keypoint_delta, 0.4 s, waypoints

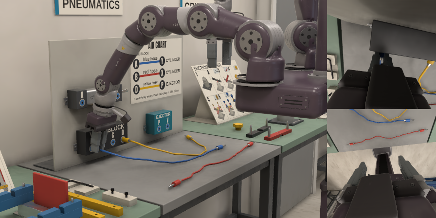R 180 141 1591, 0 100 0, 54 0 84, 94. L -219 421 1585, -18 97 15, 60 -1 80, 14. Base. Camera 488, 0 18 98, 100 0 0

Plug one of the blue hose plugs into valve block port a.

R499500500501500501501500501 L489499508487498492504498514 B500500500
